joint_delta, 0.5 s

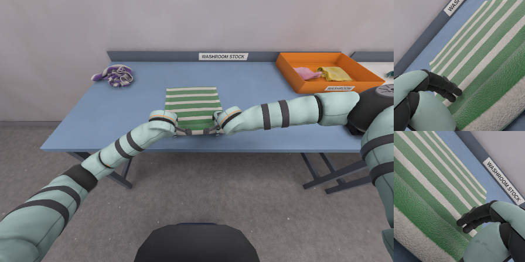R joints 97 50 -97 109 58 -75 119, 567 -87 819, 12 1 -99, 99 6 12, 71, tips 13 -3 104, 18 81 105, 3 80 106. L joints 52 32 -40 111 50 -113 98, 556 96 820, 12 0 -99, -99 -6 -12, 70, tips 13 2 104, 18 -80 106, 3 -81 106. Torso joints 173. Base. Head 0 40. Camera 190 0 1280, 60 0 -80, 0 -100 0

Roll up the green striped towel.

R505495505471515520469499t500501500i500499500m500500500 L516497506470511513482501t500500500i500500500m500500500 B500500500 E500500
